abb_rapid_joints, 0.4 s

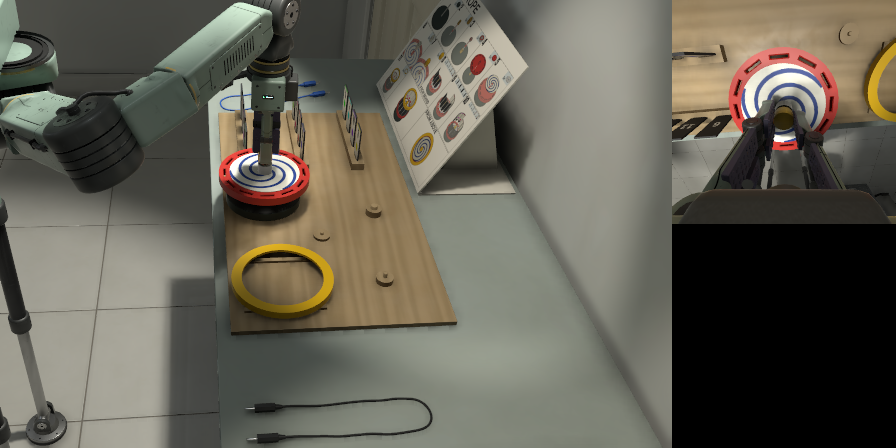R joints 68 109 -70 117 -64 99 -121, 617 -36 116, 0 -1 -100, -9 -100 1, 22. Torso joints 589. Base. Camera 510 -1135 826, 17 77 -61, 99 -15 9
MoveAbsJ [68.3,108.7,-70.0,116.6,-64.2,98.6,-121.2], vmax, fine, tool0;
g_MoveTo 21.8;
Set_torso [588.8];
Set_base [0.0,0.0,0.0];

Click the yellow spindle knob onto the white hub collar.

MoveAbsJ [68.5,108.8,-71.4,117.3,-64.8,97.2,-121.3], vmax, fine, tool0;
g_MoveTo 13.6;
